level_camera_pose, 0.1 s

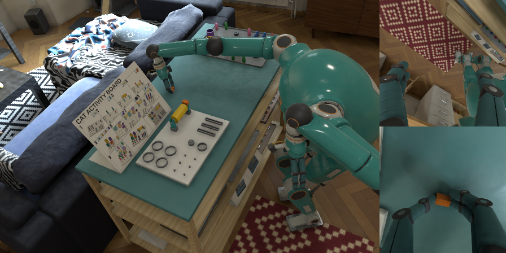R -262 1104 1337, 17 98 -3, -7 4 100, 25, tips 0 -22 145, 12 21 146, -12 20 147. L 204 916 648, 0 100 0, -8 0 100, 126, tips 0 75 145, 12 -74 147, -12 -74 147. Base. Camera 1923, -11 72 69, 99 14 0
R434776584517598497493504600025t500500500i500500500m500500500 L551729412500600500492500600126t500500500i500500500m500500500 B500500500

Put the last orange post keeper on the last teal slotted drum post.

Rt500499500i500497501m500501500
